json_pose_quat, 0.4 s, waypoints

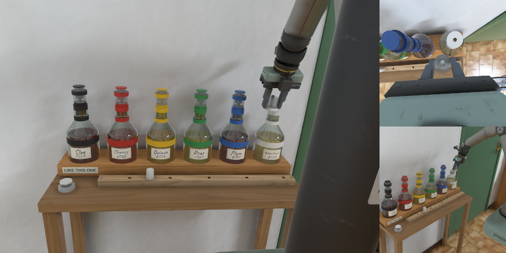R 605 -112 998, 34 0 -94, -2 -100 0, 37. Base. Camera -205 273 1228, 92 -14 -35, -13 -99 6
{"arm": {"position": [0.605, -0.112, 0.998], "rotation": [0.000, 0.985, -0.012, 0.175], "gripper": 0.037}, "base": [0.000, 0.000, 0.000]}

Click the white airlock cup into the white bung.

{"arm": {"position": [0.656, -0.149, 1.012], "rotation": [0.001, 0.984, -0.012, 0.176], "gripper": 0.029}}
